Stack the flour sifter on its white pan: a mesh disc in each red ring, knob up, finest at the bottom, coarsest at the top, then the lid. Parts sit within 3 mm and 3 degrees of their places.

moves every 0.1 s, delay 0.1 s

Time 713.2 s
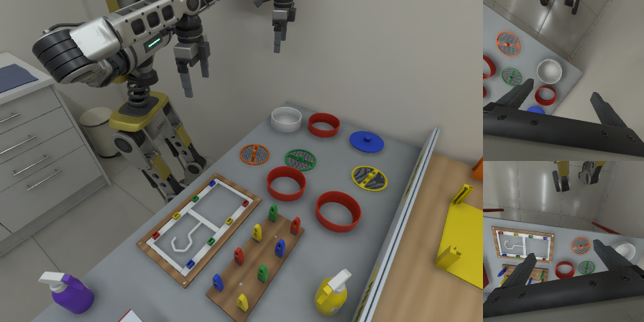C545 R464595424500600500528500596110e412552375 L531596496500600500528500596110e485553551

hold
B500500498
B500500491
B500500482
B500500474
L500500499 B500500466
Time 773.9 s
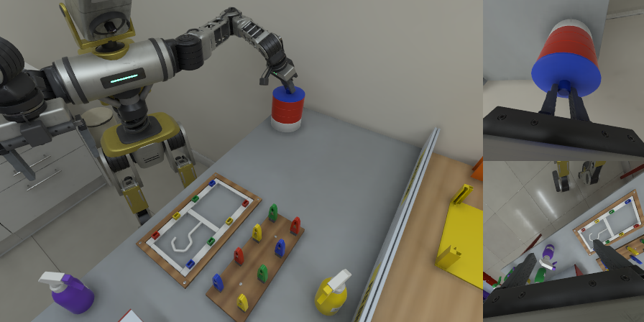C545 R405595343500600500585500552110e334552342 L542631479543587526448500585022e486584529

hold
hold
hold
L500498500500500500534
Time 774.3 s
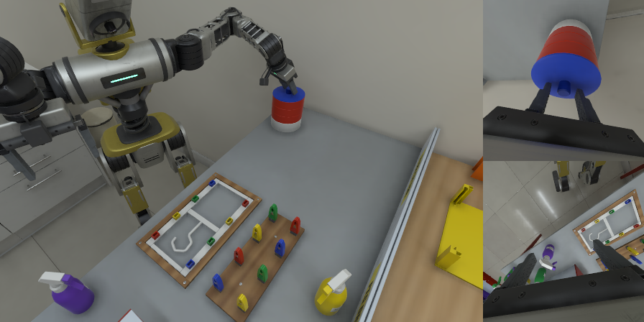C545 R405595343500600500585500552110e334552342 L542632479543587526448500585046e486584529

L500492500
L501486500
L506480498
L514477495
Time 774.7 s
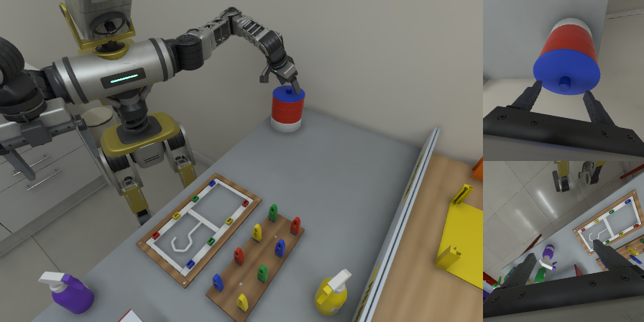C545 R405595343500600500585500552110e334552342 L542628479543587526448500585080e486583529

L526481492
L537488489
L543494487e530502478
L543496486
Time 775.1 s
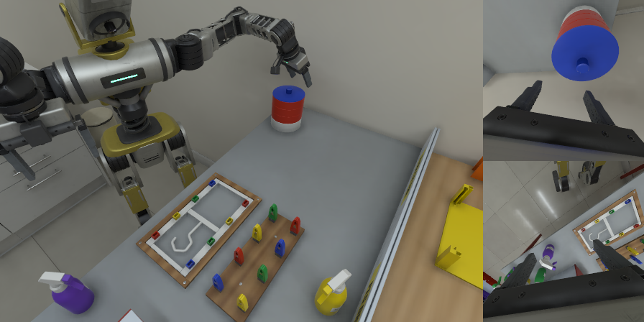C545 R405595343500600500585500552110e334552342 L553620476542587526448500585080e495583524

L540498487
L535499489
L526499491
L518499494
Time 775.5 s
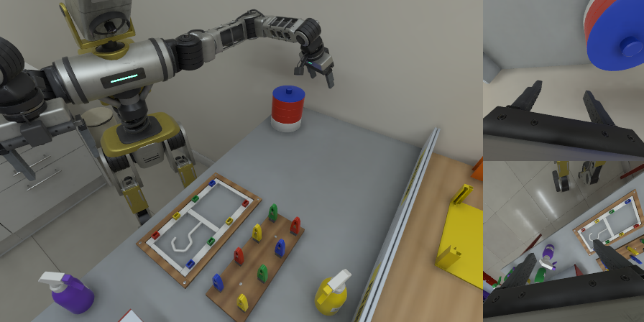C545 R405595343500600500585500552110e334552342 L569619472542587526448500585080e506583515

L509500498
L503500500
hold
L500500500
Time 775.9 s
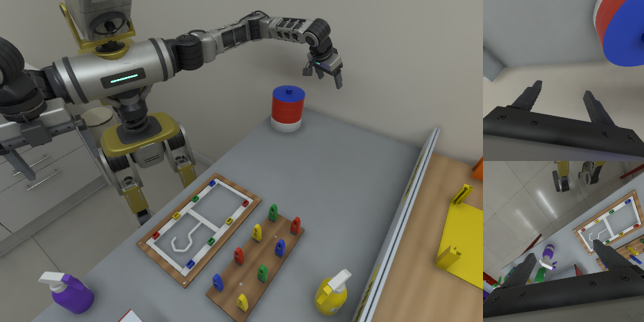C545 R405595343500600500585500552110e334552342 L576619470542587526448500585080e509584512

hold
hold
hold
hold
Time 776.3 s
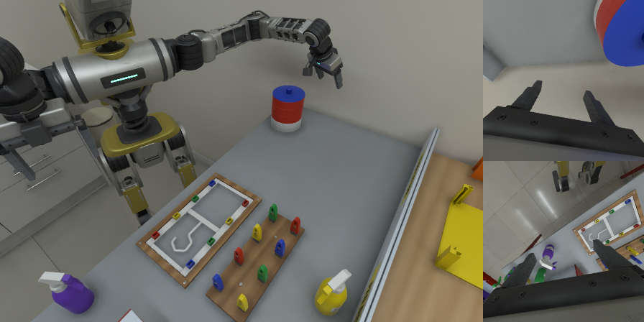C545 R405595343500600500585500552110e334552342 L576619470543587526448500585080e509584512

hold
hold
hold
hold
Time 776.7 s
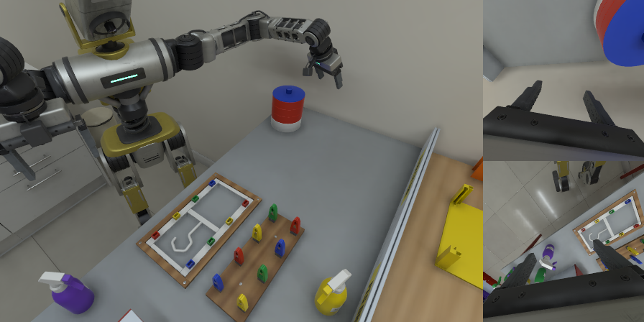C545 R405595343500600500585500552110e334552342 L576619470543587526448500585080e509584512

done
